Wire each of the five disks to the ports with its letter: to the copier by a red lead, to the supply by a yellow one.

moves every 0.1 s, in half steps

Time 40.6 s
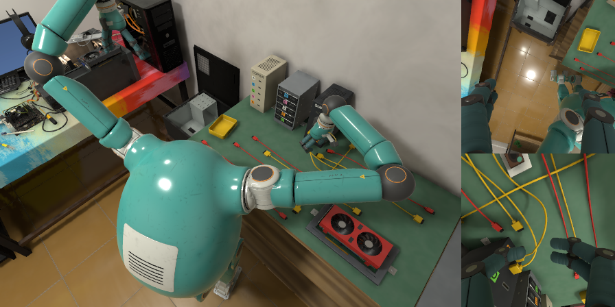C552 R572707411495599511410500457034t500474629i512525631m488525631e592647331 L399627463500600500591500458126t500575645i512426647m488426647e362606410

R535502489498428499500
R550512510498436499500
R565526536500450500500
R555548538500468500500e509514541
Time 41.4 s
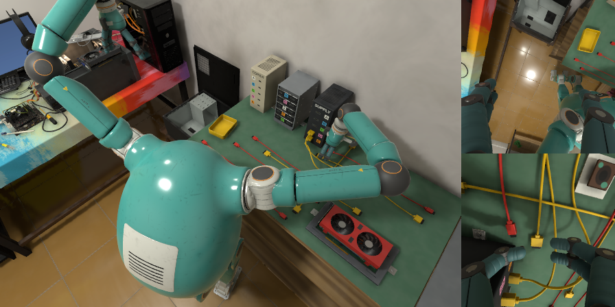C552 R587723415489599505451499413034t500474629i512525631m488525631e594651338 L399627463500600500591500458126t500575645i512426647m488426647e362606410

R499512502
hold
hold
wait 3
R499498502
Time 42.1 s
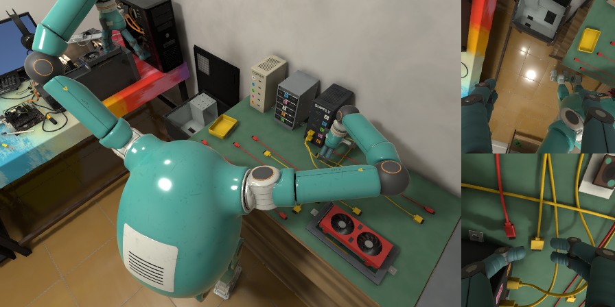C552 R587724415489599506450500413034t500474629i512525631m488525631e594652338 L399627463500600500591500458126t500575645i512426647m488426647e362606410

hold
hold
R502502501499502497500
R502510510495516491500
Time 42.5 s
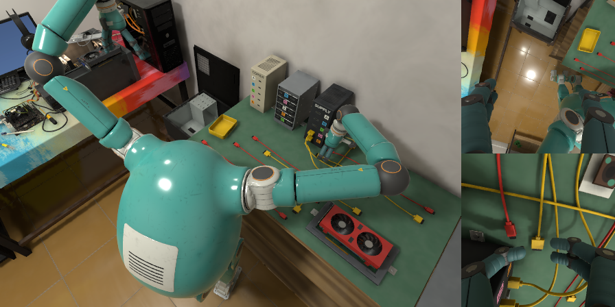C552 R587724415490599505450500413034t500474629i512525631m488525631e594652339 L399627463500600500591500458126t500575645i512426647m488426647e362606410

R503518519489526485500
R501520513492520488500
R498520504
R498520495
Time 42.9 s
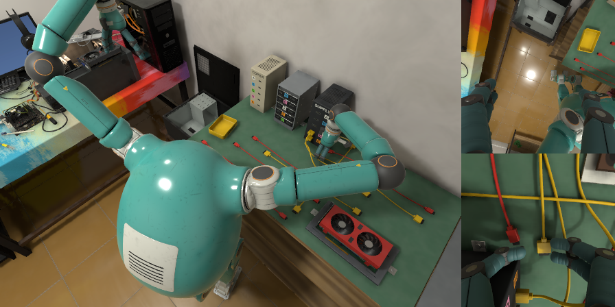C552 R587728418498600501439500421034t500474629i512525631m488525631e595654344 L399627463500600500591500458126t500575645i512426647m488426647e362606410

R497520492
R496520494
R499518497t500505500i500496500m500496500
R500512500t500513500i500488500m500488500
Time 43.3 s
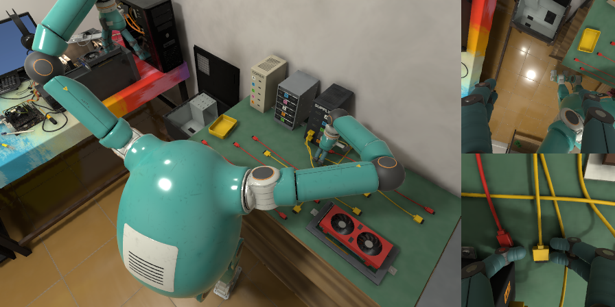C552 R586732417498600502439500421032t500475629i512524631m488524631e595655344 L399627463500600500591500458126t500575645i512426647m488426647e362606410

Ri500488500m500488500
Rt500509500i500490500m500489500
Rt500495499m500501499
Rt500499498i500498499m500495498
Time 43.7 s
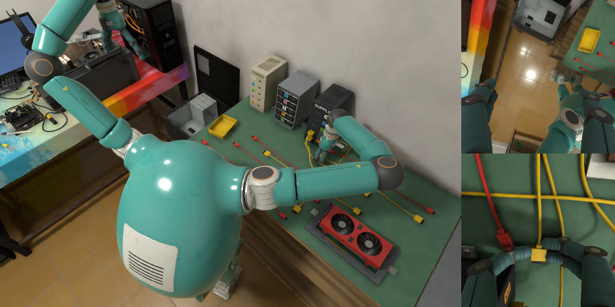C552 R586732417498600502439501421016t500482631i512513631m488518632e595655344 L399627463500600500591500458126t500575645i512426647m488426647e362606410

Rt500506495i500494496m500490495
Rt500512494i500491495m500487495
Rt500513493i500491495m500487494
hold
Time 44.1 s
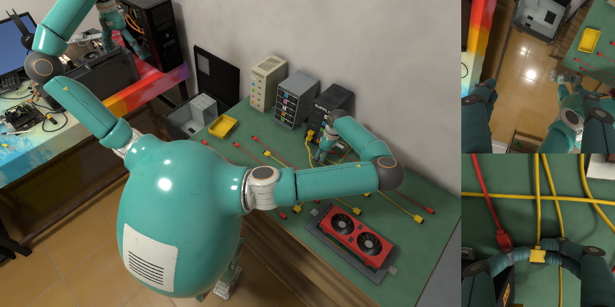C552 R586733417498600502439500421015t500481629i512510630m488516631e595655344 L399627463500600500591500458126t500575645i512426647m488426647e362606410

Rm500487494
Rt500513493i500491495
hold
hold
Rt500509496i500496498m500492496
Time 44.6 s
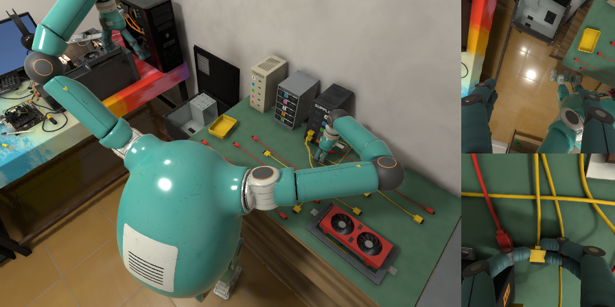C552 R586733417498600502439500421015t500481629i512510630m488516631e595655344 L399627463500600500591500458126t500575645i512426647m488426647e362606410

Rt500501499i500506500m500501498
Rt500495501i500512501m500507500
Rt500494502i500513501m500508500
Rt500493502m500507500
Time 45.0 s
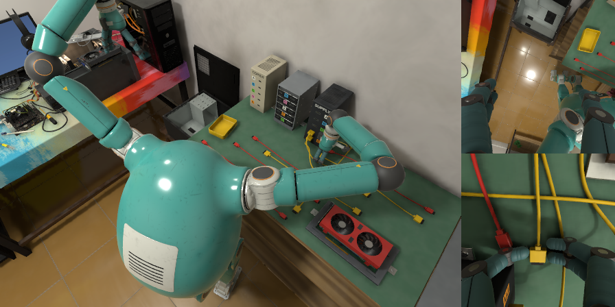C552 R586733417498600501439500421027t500478629i512521631m488522631e595655344 L399627463500600500591500458126t500575645i512426647m488426647e362606410

Rt500494501i500504500m500505500
Rm500504500
hold
Rm500501500
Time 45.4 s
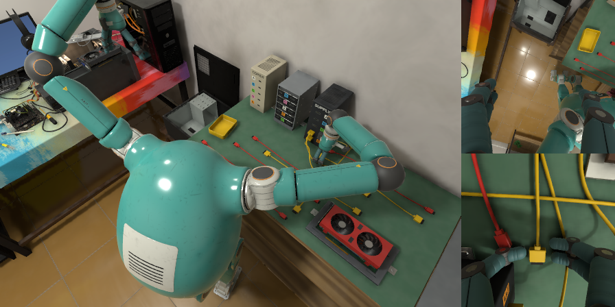C552 R586733416498600502439500421033t500475629i512523631m488526630e595655344 L399627463500600500591500458126t500575645i512426647m488426647e362606410

hold
R502506501505500509500
R504510502511500515500t500504501i500496500m500497500
R506510500508500512500t500512500i500488500m500489500
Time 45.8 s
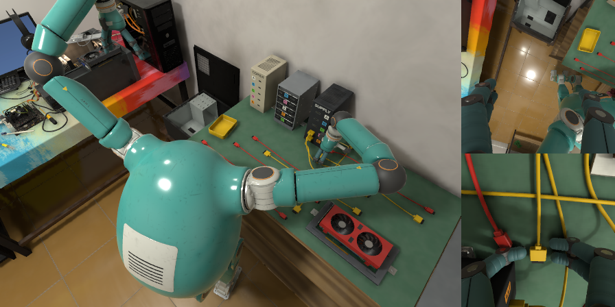C552 R586733417492599507439501421030t500476629i512522630m488524630e595654342 L399627463500600500591500458126t500575645i512426647m488426647e362606410

R504510500t500512500m500488500
Rt500510500i500494501m500488500
Rt500495500i500496501m500501500
Rt500501497i500497499m500495497
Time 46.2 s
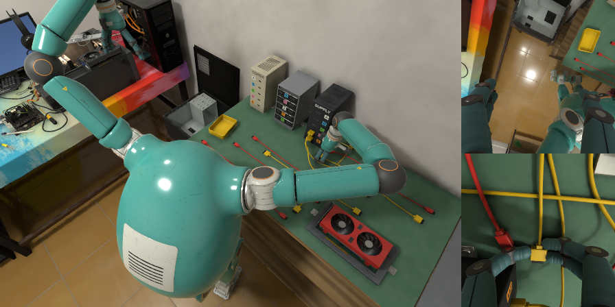C552 R586733417491599507439501420017t500481630i512512630m488518631e595654341 L399627463500600500591500458126t500575645i512426647m488426647e362606410

Rt500507495i500493497m500491495
Rt500513493i500491495m500488494
Ri500491496
Rm500488495
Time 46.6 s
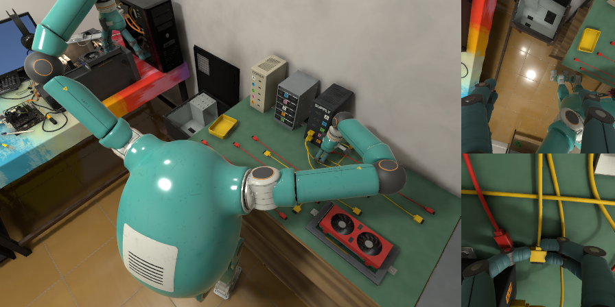C552 R586733417491599507439500420015t500481628i512510629m488517630e595655341 L399627463500600500591500458126t500575645i512426647m488426647e362606410

Rt500512494
hold
hold
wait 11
R501500498
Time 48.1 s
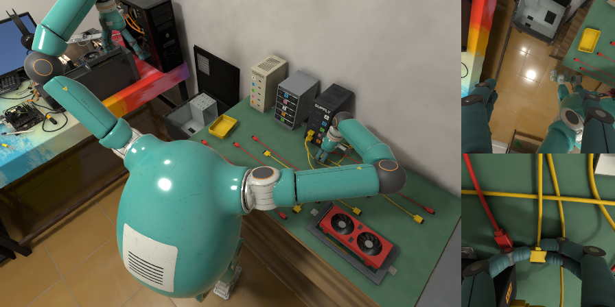C552 R586733417491599507439500421014t500482628i512510629m488517630e595655341 L399627463500600500591500458126t500575645i512426647m488426647e362606410

R501492498500500500500
R500476500
R499454502t500510496i500494498m500490496
R498428499t500509496
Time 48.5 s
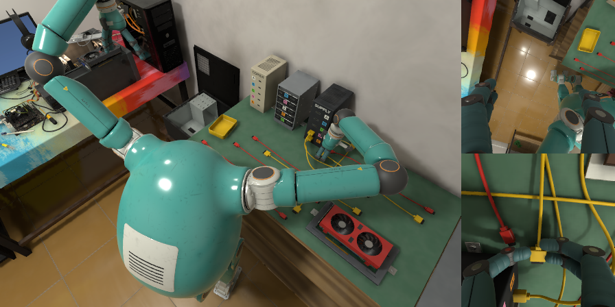C552 R587728417491599507439500421014t500482629i512510629m488517631e594653340 L399627463500600500591500458126t500575645i512426647m488426647e362606410

R497408497
R483406484
R469410470500504500500t500510495i500493497m500489496
R465416459500514500500
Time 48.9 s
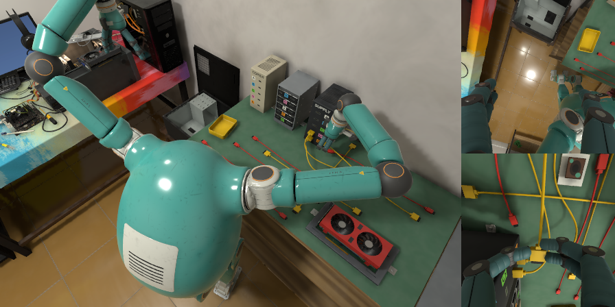C552 R583708414492599508438501421014t500482629i512510630m488516631e593648335 L399627463500600500591500458126t500575645i512426647m488426647e362606410

R468418458502522501500t500512494i500492496m500488495
R491414481502528501500t500513493i500491495m500487494
R520408508502532501500t500514492m500486493
R541412532504532502500e503490534
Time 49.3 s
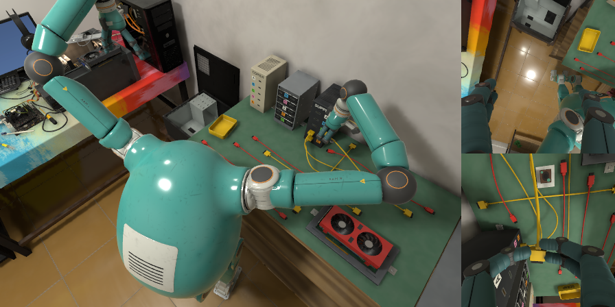C552 R581688410494599511423503436014t500482629i512510630m488516631e591645330 L399626463500600500591500458126t500575645i512426647m488426647e362606410

R551418543504528502500i500491495
R554422547502526501500
R556428547500526500500t500513493m500487494
R554434547500524500500t500514492m500486493
